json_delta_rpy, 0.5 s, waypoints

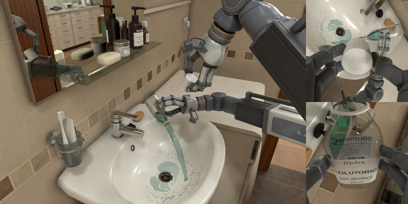R 699 -267 977, 82 57 -4, -26 45 85, 63, tips 0 -44 145, 12 37 146, -12 36 146. L 552 -136 1169, 42 -11 -90, 61 -70 37, 26, tips 0 24 144, 12 -22 146, -12 -17 146. Camera 401 440 1420, 37 -80 -48, -90 -43 0

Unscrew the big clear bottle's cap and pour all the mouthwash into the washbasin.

{"right": {"position": {"x": -17.3, "y": 25.0, "z": 10.0}, "rotation": {"roll": -14.8, "pitch": -9.8, "yaw": 2.4}, "grip": 0.39, "thumb": {"thumb_x": 0.0, "thumb_y": 31.9, "thumb_z": -7.0}, "index": {"index_x": 0.0, "index_y": -23.8, "index_z": -5.8}, "middle": {"middle_x": 0.0, "middle_y": -23.9, "middle_z": -5.9}}, "left": {"position": {"x": 0.5, "y": 1.0, "z": 0.4}, "grip": 0.09, "thumb": {"thumb_x": 0.0, "thumb_y": -31.0, "thumb_z": -14.5}, "index": {"index_x": 0.0, "index_y": 28.9, "index_z": -13.7}, "middle": {"middle_x": 0.0, "middle_y": 19.0, "middle_z": -7.5}}}
